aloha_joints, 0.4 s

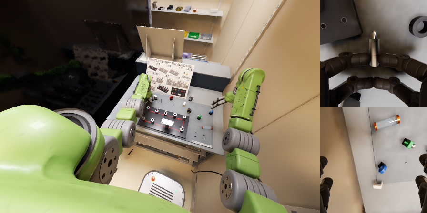R joints 0 35 34 48 111 159 21, 641 -199 201, 1 0 -100, 0 100 0, 126, tips 18 -74 147, 18 74 147, -18 74 147, -18 -74 147. L joints 17 43 15 27 148 102 30, 638 371 16, 1 0 -100, 19 98 0, 7, tips 18 12 130, 18 -11 130, -18 -6 129, -18 6 129. Torso joints 784. Base. Camera 105 30 762, 56 23 -80, 39 -92 0
[0.303, 0.757, 0.261, 0.475, 2.587, 1.788, 0.521, 0.06, 0.018, 0.012, 0.130, 0.018, -0.011, 0.130, -0.018, -0.006, 0.129, -0.018, 0.006, 0.129, 0.005, 0.613, 0.601, 0.830, 1.936, 2.769, 0.358, 1.00, 0.018, -0.074, 0.147, 0.018, 0.074, 0.147, -0.018, 0.074, 0.147, -0.018, -0.074, 0.147, 0.784, 0.000, 0.000, 0.000]

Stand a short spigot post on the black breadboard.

[0.303, 0.738, 0.298, 0.486, 2.566, 1.831, 0.501, 0.00, 0.018, 0.007, 0.127, 0.018, -0.004, 0.126, -0.018, 0.001, 0.126, -0.018, 0.000, 0.126, 0.005, 0.613, 0.600, 0.831, 1.937, 2.768, 0.359, 1.00, 0.018, -0.074, 0.147, 0.018, 0.074, 0.147, -0.018, 0.074, 0.147, -0.018, -0.074, 0.147, 0.784, 0.000, 0.000, 0.000]
